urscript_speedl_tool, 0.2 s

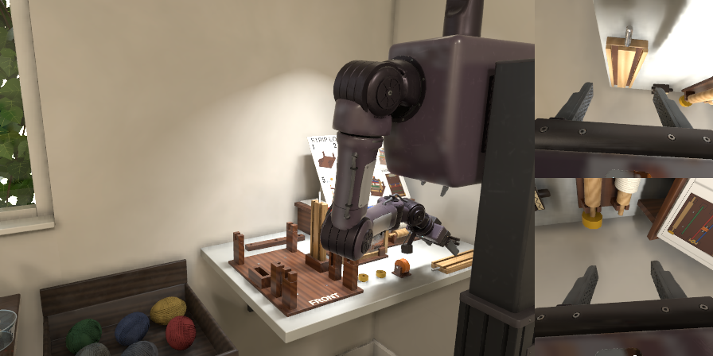R 623 341 1419, 18 73 65, -68 -39 62, 70. L 534 455 1123, 66 64 38, -49 0 87, 80. Base. Camera 537, 0 21 98, 100 0 0

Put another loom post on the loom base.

speedl(in_tool([0.001, 0.001, -0.002, 0.00, 0.00, 0.00]), a=5) # right
rq_move(94) # right
speedl(in_tool([0.019, 0.001, 0.044, 0.00, 0.00, 0.00]), a=5) # left
rq_move(70) # left
set_base([0.000, 0.000, 0.00])
